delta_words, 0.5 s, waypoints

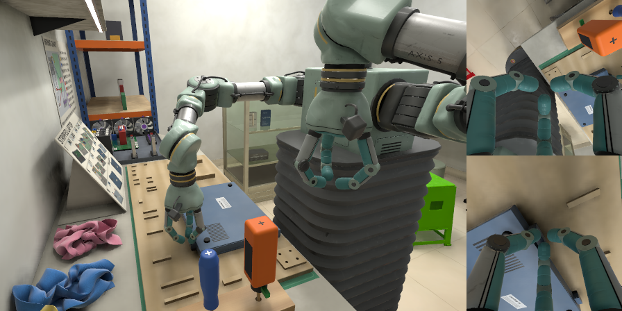R -117 419 576, 0 100 -1, -83 0 55, 11, tips 0 -14 146, 12 7 147, -12 7 146. L 154 190 396, 0 100 0, -93 0 -36, 19, tips 0 17 132, 15 -9 133, -15 -9 133. Base. Camera 467, 0 33 94, 100 0 0

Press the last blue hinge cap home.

R down 8 open 1t500500500i500500500m499501501 L right 0 close 1t500500500i500500500m500500500 B500500500
